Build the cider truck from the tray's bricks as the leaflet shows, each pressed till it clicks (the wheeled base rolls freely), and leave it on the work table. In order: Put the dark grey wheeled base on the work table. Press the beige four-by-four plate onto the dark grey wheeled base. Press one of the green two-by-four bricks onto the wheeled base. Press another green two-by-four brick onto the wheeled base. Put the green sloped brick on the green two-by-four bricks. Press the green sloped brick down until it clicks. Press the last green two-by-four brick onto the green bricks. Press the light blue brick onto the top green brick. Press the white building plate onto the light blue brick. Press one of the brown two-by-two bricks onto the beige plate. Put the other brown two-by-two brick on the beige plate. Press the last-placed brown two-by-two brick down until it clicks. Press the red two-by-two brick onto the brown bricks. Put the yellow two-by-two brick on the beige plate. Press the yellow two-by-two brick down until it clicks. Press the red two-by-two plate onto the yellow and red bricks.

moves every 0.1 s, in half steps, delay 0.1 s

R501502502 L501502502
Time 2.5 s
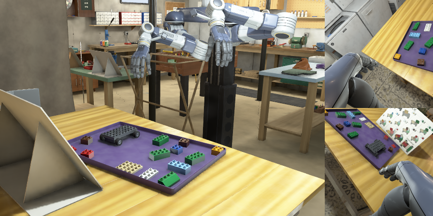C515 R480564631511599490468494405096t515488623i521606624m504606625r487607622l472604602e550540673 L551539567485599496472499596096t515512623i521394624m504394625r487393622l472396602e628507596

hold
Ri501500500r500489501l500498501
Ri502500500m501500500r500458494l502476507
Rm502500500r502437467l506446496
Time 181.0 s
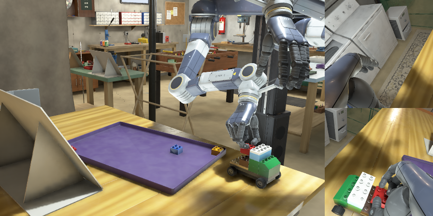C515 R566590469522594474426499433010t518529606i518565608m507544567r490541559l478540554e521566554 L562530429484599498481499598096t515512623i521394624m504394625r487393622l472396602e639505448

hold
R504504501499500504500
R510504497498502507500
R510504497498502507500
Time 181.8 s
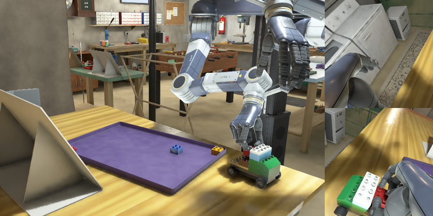C515 R568592467517595473426494434010t518529606i518565608m507544567r490541559l478540554e524565552 L562530429484599498481499598096t515512623i521394624m504394625r487393622l472396602e639505448

R501506502
R499508504
R499510504
hold
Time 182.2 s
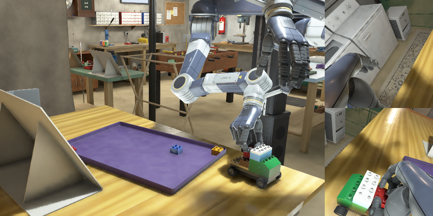C515 R568593467517595473426494433010t518529606i518565608m507544567r490541559l478540554e524566553 L562530429484599498481499598096t515512623i521394624m504394625r487393622l472396602e639505448

Ri500496498
Rr500501499l500501500
Rt500504499i501495498m500501498l500501499
R501506502t500506498i501494497r499501498
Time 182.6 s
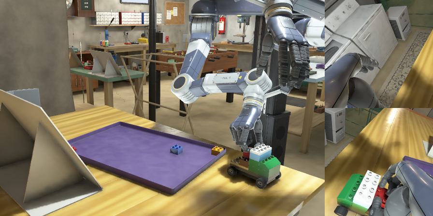C515 R568593467517595473426494434010t518529606i517565608m507544566r490542559l478541553e524566553 L562530429484599498481499598096t515512623i521394624m504394625r487393622l472396602e639505448

R501512502t501510496i502490495
R499520503501500497500t501514495i502487494m500500499l500500499
R497526505503500497500m500500499r500501499
R497530505m500500498r500501498l500501499
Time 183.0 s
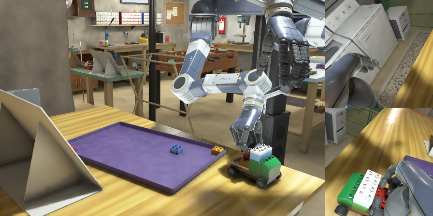C515 R568594467519594472426495433011t518529606i518565607m507545564r490542557l478541552e524566553 L562530429484599498481499598096t515512623i521394624m504394625r487393622l472396602e639505448

R499530504504502499500
R499526504t501514495l501501499
R499516504503500503500
R499508504499500504500
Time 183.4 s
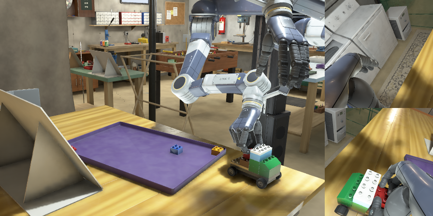C515 R568594467519594473426496433011t518529605i518565607m507545563r490543556l478542551e524566553 L562530429484599498481499598096t515512623i521394624m504394625r487393622l472396602e639505448

R501506504
R499506504
hold
hold
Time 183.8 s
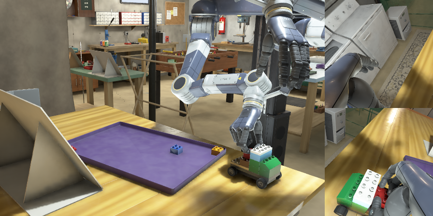C515 R568594467518594472425494434010t518529606i517565608m507545563r490543556l478542551e524566553 L562530429484599498481499598096t515512623i521394624m504394625r487393622l472396602e639505448

hold
R501506502501500502500
Rt501513495
Rt500506498i501494498
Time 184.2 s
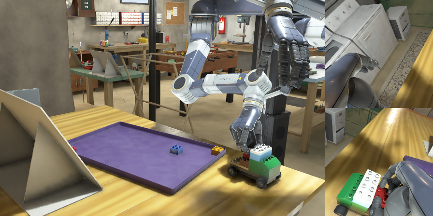C515 R568594467517594472426494433010t518529606i517565608m507545563r490543556l478542551e524566553 L562530429484599498481499598096t515512623i521394624m504394625r487393622l472396602e639505448

R499502504t500499500i500501500
R499500504t500498500i500502500
R501498502
R501488502t500498500m500499502r500499502l500499501
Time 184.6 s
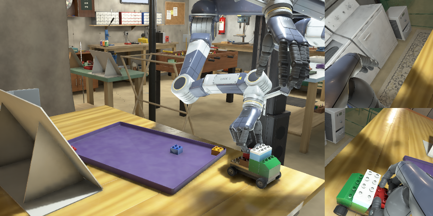C515 R568593467517595472426494434013t518528606i517567608m507545563r490543556l478542551e524566553 L562530429484599498481499598096t515512623i521394624m504394625r487393622l472396602e639505448

R501472504m500499506r500498504l500498503e495484483
R499466509m500499508r500499503l501498506
R494474514500498500500m500499507r500499506l500499504
R484490530499494498500m500500505
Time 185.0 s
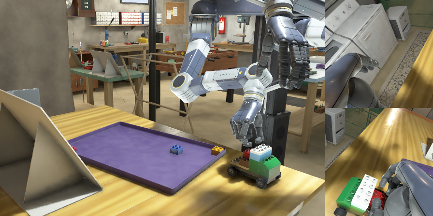C515 R567587468517595472426494433013t518527606i517567608m507543571r490541560l478540556e522565552 L562530429484599498481499598096t515512623i521394624m504394625r487393622l472396602e639505448

R476508550499492498500m500501503r500500504l500500502
R466522570501488497500r500500502
R459528582501484497500m500500501r500500502e463540587
R458528585501484497500l501500501e470540602
